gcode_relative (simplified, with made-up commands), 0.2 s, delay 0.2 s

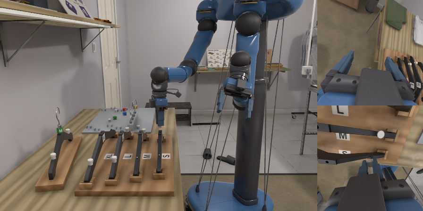R 517 211 137, 0 -1 -100, -1 -100 1, 19. L 335 539 258, 40 50 -77, 91 -31 27, 94. Base. Camera 835 1338 528, -26 -93 -25, -96 27 -2

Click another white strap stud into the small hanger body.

T1 G91 G1 X0.0 Y0.0 Z0.0 A0.0 B0.0 C0.0 S0.0
